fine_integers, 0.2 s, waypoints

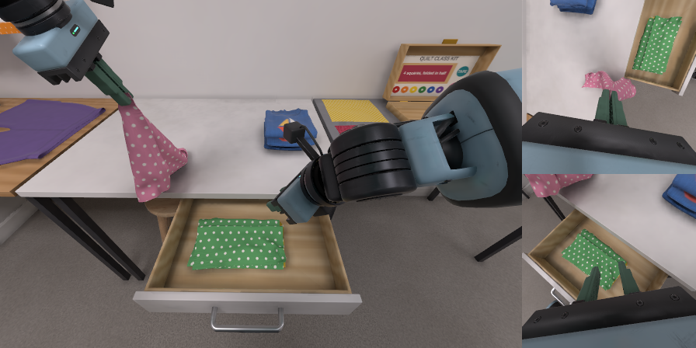R 494 -38 901, 47 38 -80, 74 -66 13, 33. L 592 250 1068, 36 -17 -92, -93 1 -37, 2. Base. Head 0 42. Camera 231 0 1204, 74 0 -67, 0 -100 0
49417,-3789,90125,-25718,-12222,-9266,3329,59230,24981,106794,-20335,21262,-5732,241,0,0,0,1,7326

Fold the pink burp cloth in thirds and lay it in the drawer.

49328,-3822,90062,-25731,-12109,-9253,3329,59321,25026,106846,-20206,21298,-5741,0,-47,41,-3,1,7319
